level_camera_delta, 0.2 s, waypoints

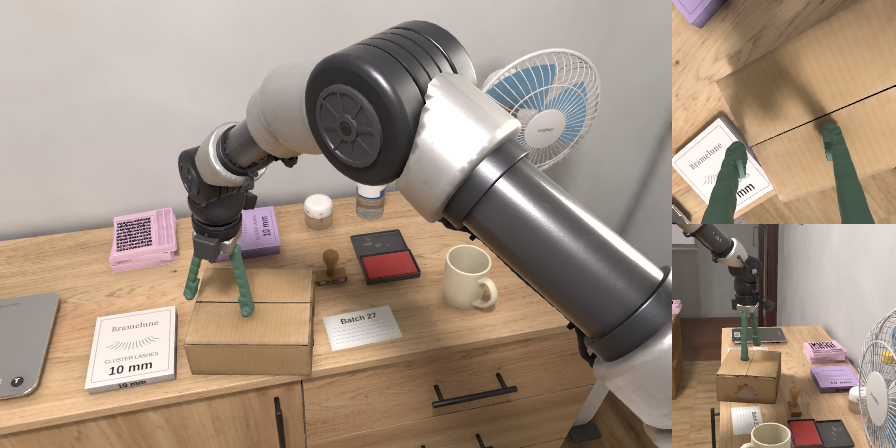R -189 636 580, -13 99 4, 96 13 -25, 82. Camera 739, 0 64 77, 100 0 0

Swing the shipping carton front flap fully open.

R500505501501500505499
